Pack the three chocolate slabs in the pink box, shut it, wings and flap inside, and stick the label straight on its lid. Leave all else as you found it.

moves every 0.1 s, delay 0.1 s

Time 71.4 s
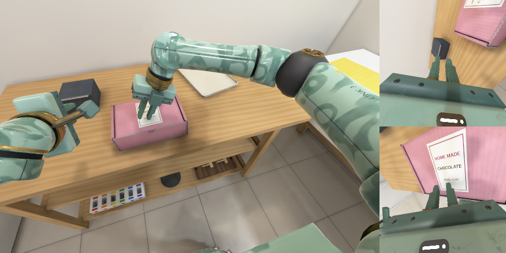C551 R463594338455589488584546527018e556548324 L427571321472550582515587453015e379565248

R501508497
R501505499
hold
hold
hold
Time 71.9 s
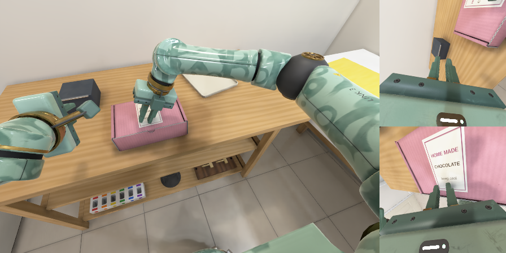C551 R463595337455588488584547527017e557549324 L427571321472550582515587453015e379565248

hold
R500498499
R500493499
R500487499
R500484500
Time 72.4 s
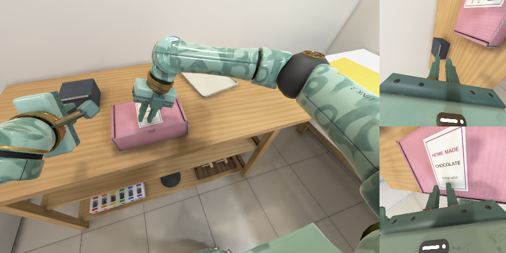C551 R463593337455589487584547527018e557547324 L427571321472550582515587452015e379565248

R500489500
hold
hold
hold
R502488500500500500540 L500499499500500500540
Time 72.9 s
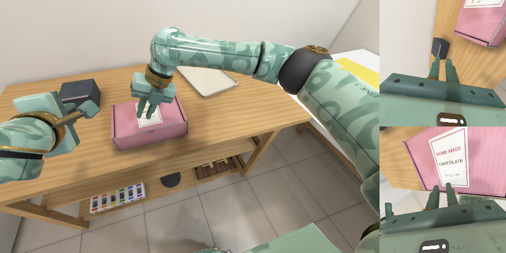C551 R463590337455589487584547527018e557546325 L427571321472550582515587452015e379565248

R505477500500500500540 L500499499500500500540
R520472503500500500538 L500499499500500500537
R536474506
R546476507
